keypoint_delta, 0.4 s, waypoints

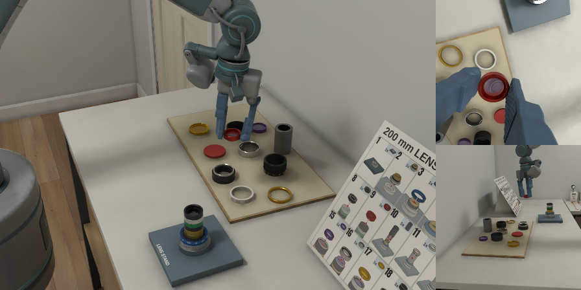R 10 569 964, -11 99 3, -98 -12 18, 36. Base. Camera 757, 0 53 85, 100 0 0

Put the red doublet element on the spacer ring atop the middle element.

R442523378488498502513501498 B500500500
